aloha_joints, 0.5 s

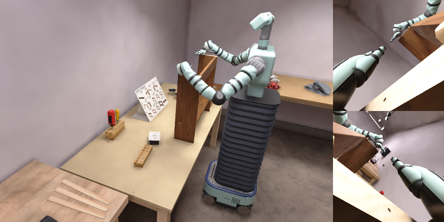R joints 31 48 -6 99 131 -83 -23, 462 -199 1231, 16 51 -84, 23 81 54, 25, tips 47 87 63, 23 121 81, 4 129 86. L joints 32 45 -3 95 134 -92 -22, 468 208 1230, 14 -52 -85, -19 82 -53, 24, tips 47 -87 62, 23 -120 81, 3 -129 86. Torso joints 432. Base. Camera 56 1764 1787, 29 -83 -47, -94 -35 4
[0.561, 0.783, -0.052, 1.653, 2.331, -1.601, -0.389, 0.30, 0.047, -0.087, 0.062, 0.023, -0.120, 0.081, 0.003, -0.129, 0.086, 0.537, 0.840, -0.107, 1.728, 2.291, -1.457, -0.397, 0.31, 0.047, 0.087, 0.063, 0.023, 0.121, 0.081, 0.004, 0.129, 0.086, 0.432, 0.000, 0.000, 0.000]

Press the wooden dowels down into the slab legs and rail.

[0.556, 0.765, -0.053, 1.634, 2.327, -1.599, -0.410, 0.30, 0.047, -0.087, 0.062, 0.023, -0.120, 0.081, 0.003, -0.129, 0.086, 0.524, 0.821, -0.105, 1.714, 2.285, -1.450, -0.423, 0.30, 0.047, 0.088, 0.063, 0.023, 0.122, 0.080, 0.004, 0.129, 0.086, 0.431, 0.000, 0.000, 0.000]
